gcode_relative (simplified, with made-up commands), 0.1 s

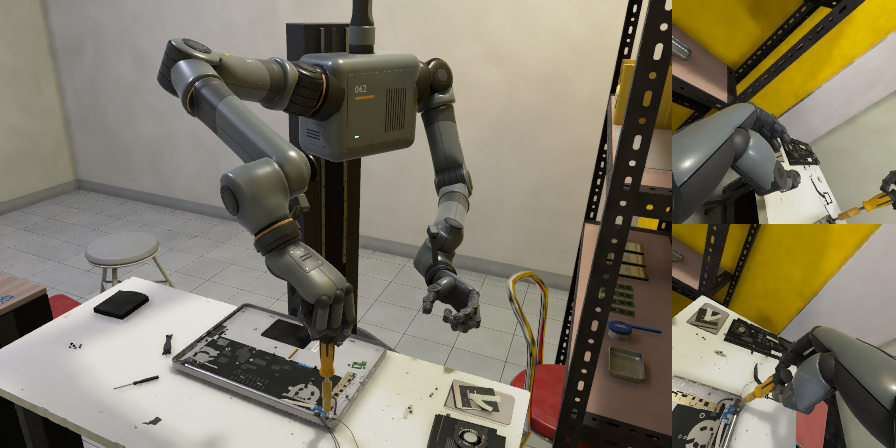R 589 -511 171, 4 2 -100, 97 23 4, 6, tips 16 31 122, 25 62 124, 6 45 63, -14 43 56. L 560 -226 82, 32 -95 -4, -94 -32 9, 40, tips 16 -18 123, 26 -75 124, 6 -75 124, -13 -40 67. Camera 1070 -865 582, -73 57 -38, 61 79 1

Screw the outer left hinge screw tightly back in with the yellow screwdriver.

T1 G91 G1 X-0.4 Y0.4 Z0.4 A0.1 B0.1 C-5.7 S0.0
T2 G91 G1 X0.0 Y0.0 Z0.0 A0.0 B0.0 C0.0 S40.3
